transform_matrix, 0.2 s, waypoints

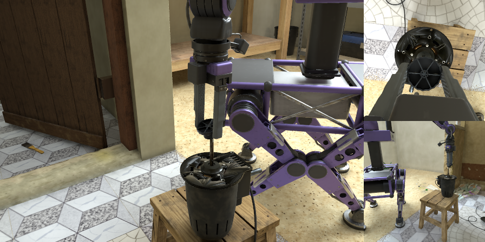R 270 612 563, 2 3 -100, 73 -68 0, 47. Camera 180 1185 853, 22 -88 -43, -97 -23 -3
matrix: 0.684 0.729 0.023 0.270 0.729 -0.684 0.030 0.612 0.038 -0.003 -0.999 0.563; gripper: 0.047

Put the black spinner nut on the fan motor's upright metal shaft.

matrix: 0.684 0.729 0.023 0.269 0.729 -0.684 0.030 0.611 0.037 -0.003 -0.999 0.563; gripper: 0.037
